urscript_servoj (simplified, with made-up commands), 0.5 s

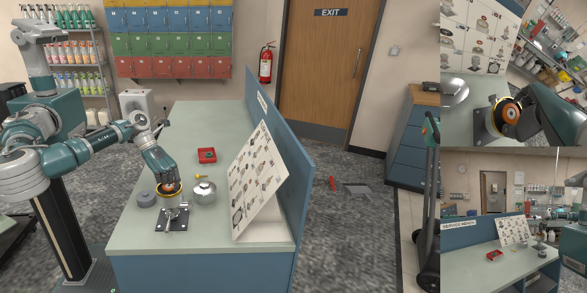R joints 95 60 -91 119 57 -95 97, 526 -240 159, 2 2 -100, 77 -63 0, 31, tips 15 15 125, 15 78 125, 6 44 64, -10 42 56, -22 42 51. Torso joints 687. Base. Camera 699 -909 648, 0 89 -46, 100 0 -1
servoj([1.6599, 1.0453, -1.5906, 2.0747, 0.9874, -1.6606, 1.6860])
rq_move(172)
set_thumb([0.015, 0.015, 0.125])
set_index([0.015, 0.078, 0.125])
set_middle([0.006, 0.044, 0.064])
set_ring([-0.010, 0.042, 0.056])
set_little([-0.022, 0.042, 0.051])
set_torso([0.687])
set_base([0.000, 0.000, 0.0000])

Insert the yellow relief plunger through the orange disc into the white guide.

servoj([1.6917, 1.0309, -1.5560, 2.0666, 1.0312, -1.7019, 1.6793])
rq_move(186)
set_thumb([0.015, 0.019, 0.125])
set_index([0.015, 0.075, 0.125])
set_middle([0.006, 0.044, 0.074])
set_ring([-0.010, 0.040, 0.066])
set_little([-0.021, 0.040, 0.059])
